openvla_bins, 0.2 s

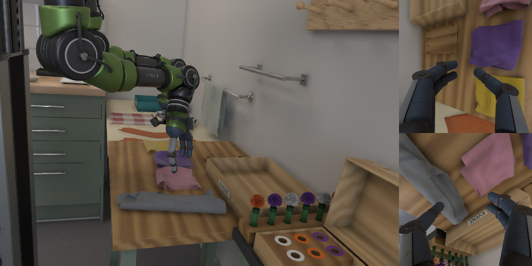R -57 79 937, 5 93 38, 30 -37 88, 81, tips 0 -50 146, 12 48 147, -12 48 147. L -77 -29 1264, 40 92 -1, -91 39 -10, 29, tips 0 24 145, 12 -23 147, -12 -22 147. Camera 455, 10 -95 -28

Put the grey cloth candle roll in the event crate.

126 138 115 122 106 129 183 128 126 128 128 130 128 128 131 128 128 128 128 128 128 128 60 128 128 128 128 128 128 128 128 128
